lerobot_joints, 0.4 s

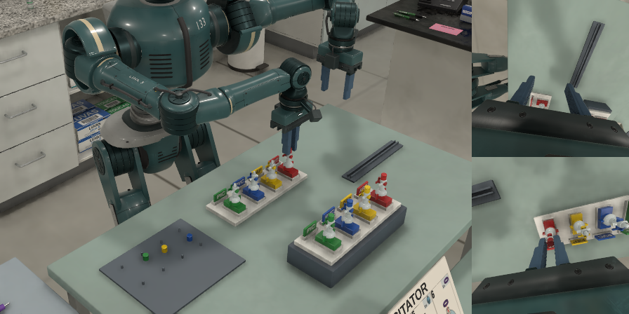R joints 82 -13 -83 75 -100 96 76, 382 156 96, 0 0 -100, 20 -98 0, 15. L joints 125 81 -111 124 -78 98 -36, 340 344 187, 1 -1 -100, 98 19 0, 60. Torso joints 421. Base. Camera 1382 -754 946, -67 50 -55, 59 81 1
{"right_j1.pos": 81.9, "right_j2.pos": -12.7, "right_j3.pos": -83.4, "right_j4.pos": 75.1, "right_j5.pos": -99.9, "right_j6.pos": 96.0, "right_j7.pos": 75.5, "right_grip.pos": 14, "left_j1.pos": 125.4, "left_j2.pos": 81.2, "left_j3.pos": -111.4, "left_j4.pos": 124.1, "left_j5.pos": -77.9, "left_j6.pos": 97.8, "left_j7.pos": -36.3, "left_grip.pos": 55, "t1.pos": 420.6, "forward.pos": 0.0, "left.pos": 0.0, "turn_left.pos": 0.0}

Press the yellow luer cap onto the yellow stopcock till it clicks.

{"right_j1.pos": 82.3, "right_j2.pos": -12.7, "right_j3.pos": -83.0, "right_j4.pos": 75.2, "right_j5.pos": -99.6, "right_j6.pos": 96.4, "right_j7.pos": 75.6, "right_grip.pos": 22, "left_j1.pos": 125.4, "left_j2.pos": 81.3, "left_j3.pos": -111.4, "left_j4.pos": 124.1, "left_j5.pos": -77.9, "left_j6.pos": 97.8, "left_j7.pos": -36.3, "left_grip.pos": 55, "t1.pos": 420.6, "forward.pos": -0.2, "left.pos": 0.1, "turn_left.pos": 0.0}
